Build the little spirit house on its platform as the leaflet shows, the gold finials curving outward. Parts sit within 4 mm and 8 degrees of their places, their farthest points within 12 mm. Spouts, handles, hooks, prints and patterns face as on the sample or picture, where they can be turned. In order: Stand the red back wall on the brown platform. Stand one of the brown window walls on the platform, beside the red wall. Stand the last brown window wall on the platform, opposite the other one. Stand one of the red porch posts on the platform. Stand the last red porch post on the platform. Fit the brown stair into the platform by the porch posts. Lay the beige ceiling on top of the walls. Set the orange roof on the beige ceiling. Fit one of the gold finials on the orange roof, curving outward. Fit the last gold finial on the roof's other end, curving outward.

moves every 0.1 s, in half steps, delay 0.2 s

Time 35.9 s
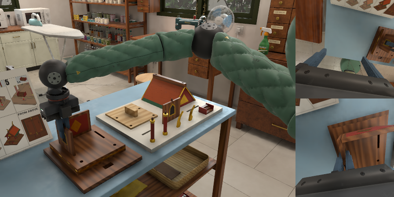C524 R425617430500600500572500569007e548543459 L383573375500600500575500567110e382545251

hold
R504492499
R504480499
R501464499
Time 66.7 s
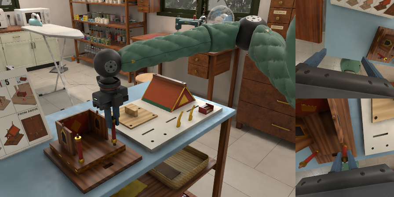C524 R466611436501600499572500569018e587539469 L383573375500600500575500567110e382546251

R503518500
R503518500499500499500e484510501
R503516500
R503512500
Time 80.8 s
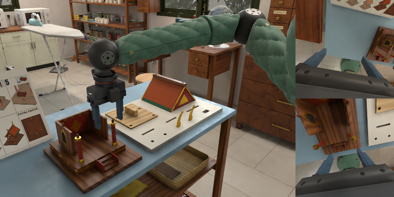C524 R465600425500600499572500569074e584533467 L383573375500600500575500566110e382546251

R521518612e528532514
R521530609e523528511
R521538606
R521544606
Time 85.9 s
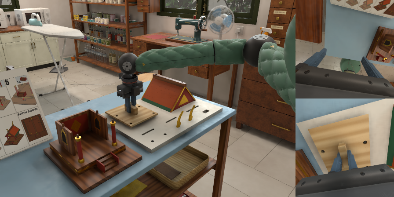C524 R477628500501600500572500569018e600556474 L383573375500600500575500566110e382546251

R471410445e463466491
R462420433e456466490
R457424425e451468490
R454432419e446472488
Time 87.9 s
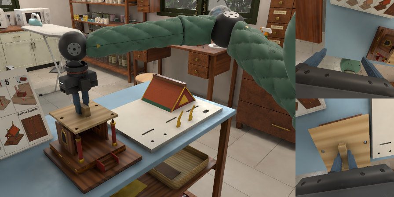C524 R441598438501600500572500569018e565535463 L383573375500600500575500566110e382545251

hold
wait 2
R504496501
R504498501
hold
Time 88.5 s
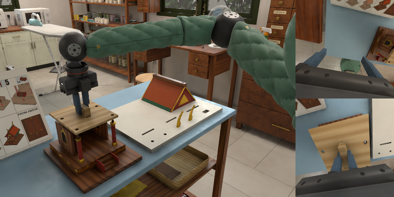C524 R441598438501600500572500569018e565535463 L383573375500600500575500567110e382546251

hold
hold
R500500500
R500504500
R500508500
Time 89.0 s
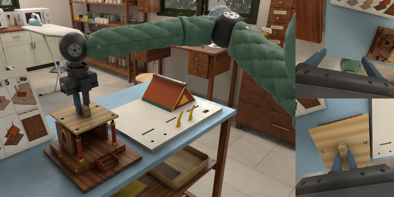C524 R441599438501600500572500569018e565535463 L383573375500600500575500566110e382546251

R503510500
R503512500e489512500
R503512500e489512500
R503512500e487514501
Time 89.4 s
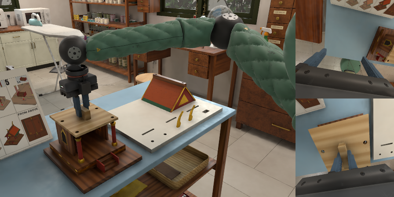C524 R441601438501600500572499569018e565536463 L383573375500600500575500566110e382546251

R503516500e486518503
R503516500e484518501
R503514500e486514500
hold
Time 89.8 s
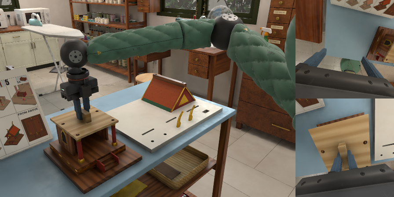C524 R441604438501600499572500569018e565537463 L383573375500600500575500566110e382545251

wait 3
R503504500
R503500500500500500520
R503498500
hold
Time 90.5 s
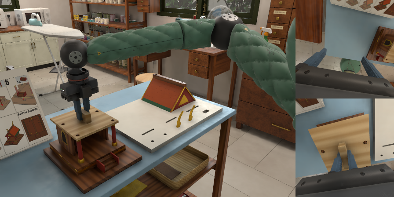C524 R441604438500600500572500569018e564537463 L383573375500600500575500566110e382546251

hold
R504494499
R504482499
R503466500
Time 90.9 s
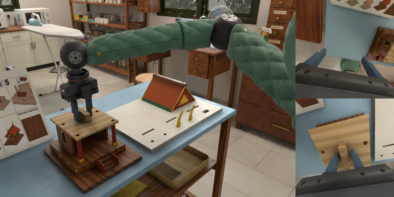C524 R441604438501600500572500569038e565537463 L383573375500600500575500566110e382545251

R506444506
R513430513e501480493
R527428530e517480497
R542438548e533488504
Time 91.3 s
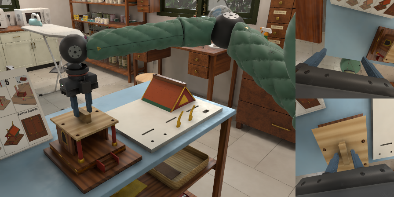C524 R441598438501600500572500569038e565535463 L383573375500600500575500566110e382545251

R556452565e545500512
R567462580e555508516
R570474585e558512516
R570482585e556514514
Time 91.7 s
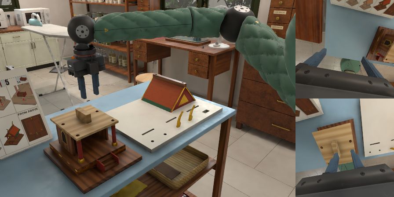C524 R448586447500600500572500569038e574530464 L383573375500600500575500566110e382545251

R573490588e556518514
R573496588e554522514
R572500587e549524513
R570500585500500500504e547524510
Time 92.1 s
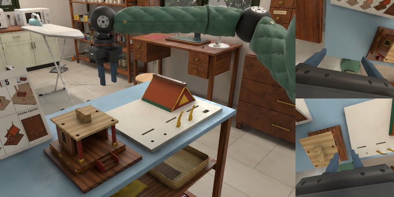C524 R460582463500600500572500569038e589532467 L383573375500600500575500567110e382546251

R570504585e545524509
R572504587e542524509
R574506587e541524507
R573508585e537524506
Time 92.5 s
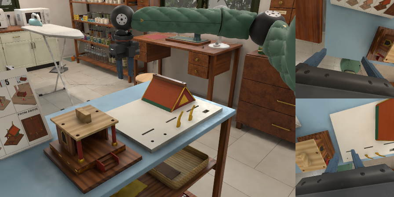C524 R476583483500600499572500569042e602536469 L383573375500600500575500567110e382546251

R572510587e531526506
R572512587e528524506
R570514585
R569514584
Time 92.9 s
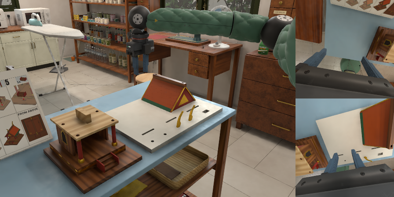C524 R490585501500600499572500569042e613540470 L384573375500600500575500567110e382546251

R569516584
R569518584e514520503
R570526582e511520503
R567530580e507524504
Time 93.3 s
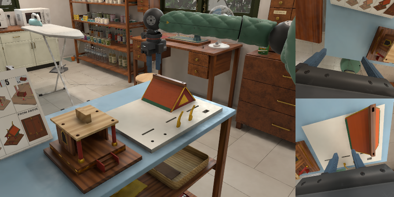C524 R504588519500600499572500569042e621544470 L384573375500600500575500566110e382546251

R560540572e501530507
R549546561e494528508
R532542538
R517534517
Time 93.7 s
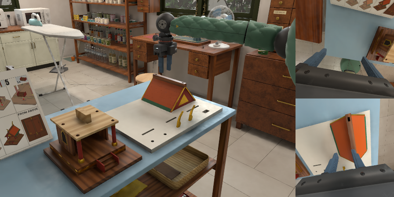C524 R516594535500600499572501569042e626548471 L384573375500600500575500567110e382546251

R506516503
hold
hold
hold
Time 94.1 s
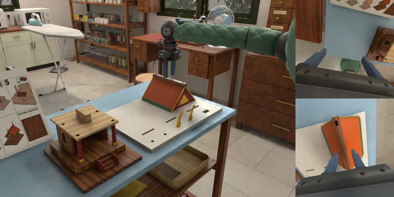C524 R522603542500600499572500569042e628552471 L384573375500600500575500566110e382546251

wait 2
R499496496
R497494494
R497494494
hold
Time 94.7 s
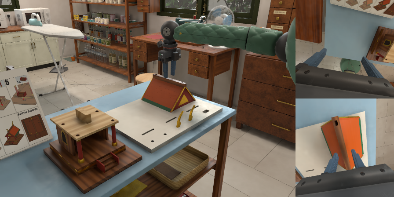C524 R522603542500600499572500569042e628552471 L384573375500600500575500566110e382546251

hold
hold
R500510497
R500524497
R501530499
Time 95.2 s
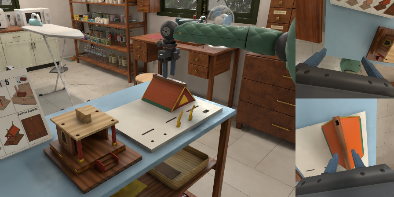C524 R522603542500600499572500569042e628552471 L384573375500600500575500566110e382546251

R501528499501502501500
R500514497
R500502497
hold
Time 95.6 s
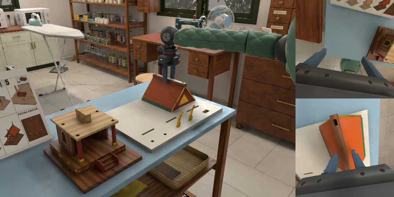C524 R522609542500600500573500569042e628554472 L384573375500600500575500566110e382546251

R500496497500500500460
R500496497500500500460
R500496497500500500460
R501496499501500499462
hold
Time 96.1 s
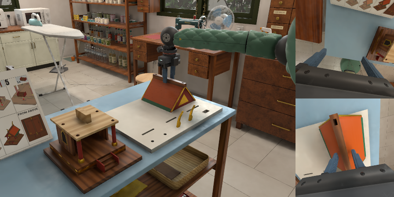C524 R521610542500600500573500569038e628555472 L384573375500600500575500567110e382546251

hold
R500496497500500500500
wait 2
R500484497
R497470491
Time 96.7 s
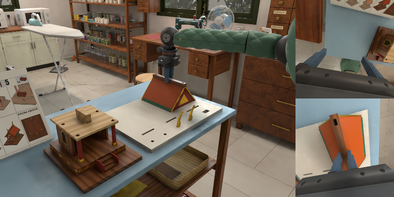C524 R521610542500600500573500569018e628555472 L384573375500600500575500566110e382546251

R485446476
R468430456e467472501
R451426436e463466500
R441432423e460470500
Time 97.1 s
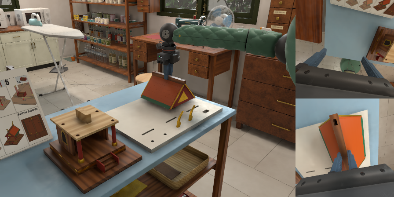C524 R520603539500600500573500569018e628553471 L384573375500600500575500567110e382546251

R434442416e453472501
R434448416
R434454416
R434454413
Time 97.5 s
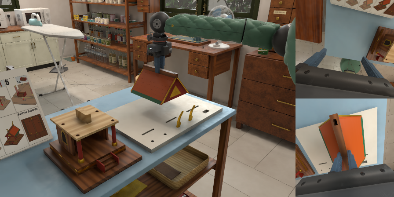C524 R508591524500600500573500569018e624546470 L384573375500600500575500567110e382546251

R433454412e441474500
R433456412e439472498
R433460412e435472497
R431462411
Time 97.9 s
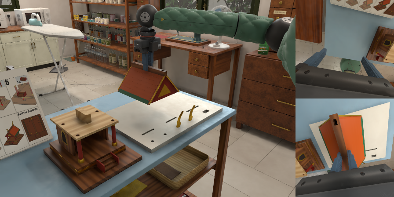C524 R494583507500600500573500569018e617541470 L384573375500600500575500566110e382546251

R433462412
R434462413
R434464413e427474491
R434464413e424472488
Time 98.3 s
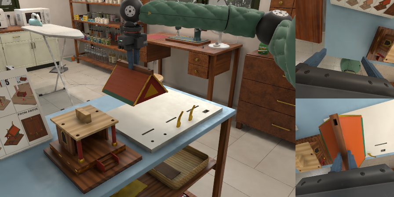C524 R480576489500600500573500569018e606535469 L383573375500600500575500566110e382546251

R433466412e421474485
R433468412e419480484
R434468413e418480483
R434468413e417480481
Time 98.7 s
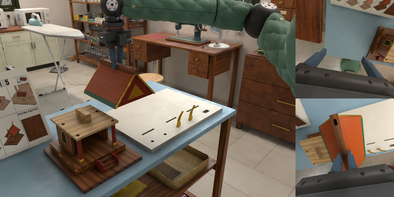C524 R466570471500600500573500569018e594528466 L383573375500600500575500567110e382546251

R434472413e417482478
R434476413e414484475
R437482416e417490475
R442490422e420494475
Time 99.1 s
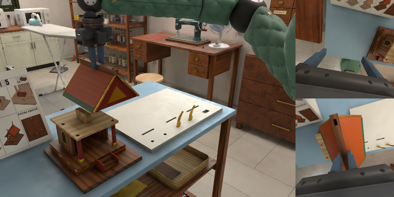C524 R453565455500600500573500569018e580522461 L383573375500600500575500566110e382545251

R461508446e441506486
R478522469e458514494
R493542487e475526506
R501554496e482532510
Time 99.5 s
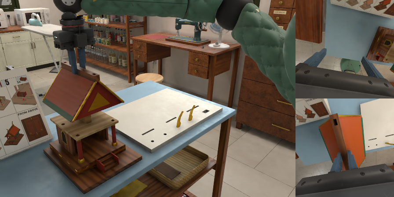C524 R441565439500600500573500569018e567520457 L383573374500600500575500566110e382546251

R504548499e484530510
R503530500
R504512499
hold
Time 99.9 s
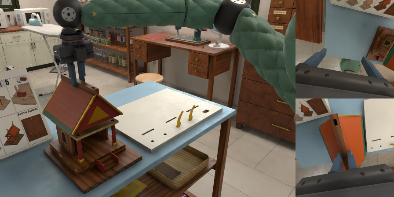C524 R440574438500600500573500569018e566523458 L383573375500600500575500566110e382545251

R503496500
hold
hold
hold
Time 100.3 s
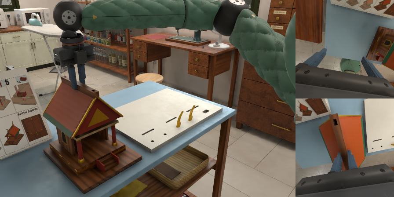C524 R440576438500600500573500569018e566524459 L383573374500600500575500567110e382545251

R506494500
R507494501
hold
hold
R503496500
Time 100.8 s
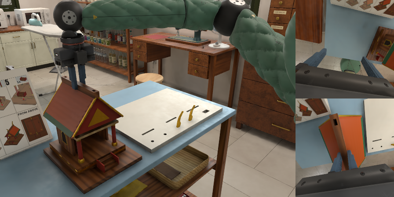C524 R440576438500600500573500569018e566524459 L383573375500600500575500566110e382545251

hold
R503498500
R504502499
R504508499
R504510499
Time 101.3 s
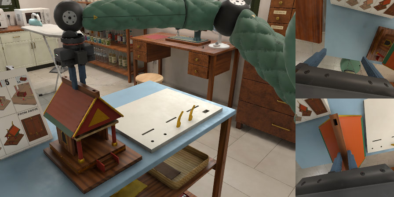C524 R440576438500600500573500569018e566524459 L383573375500600500575500566110e382545251

R503512500
R503512500
R503512500
R503510500
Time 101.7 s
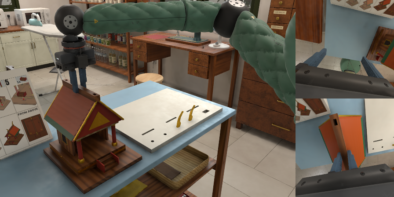C524 R440580438500600500573500569018e566526459 L383573375500600500575500566110e382545251

R503508500
hold
hold
hold
R503500500
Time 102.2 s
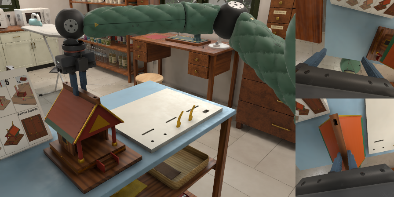C524 R440582438500600500573500569018e566527460 L383573375500600500575500566110e382545251

R503500500500498500520
hold
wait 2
R504494499
R504482499
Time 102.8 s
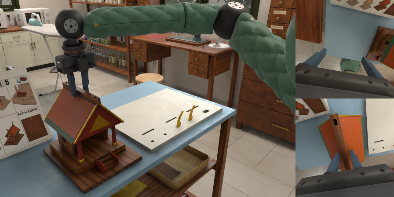C524 R440582438500600500572500569038e566527460 L383573375500600500575500566110e382545251

R506464500e490490493
R510444501500504500500e494480489
R520428506500508500500
R540434514500516500500
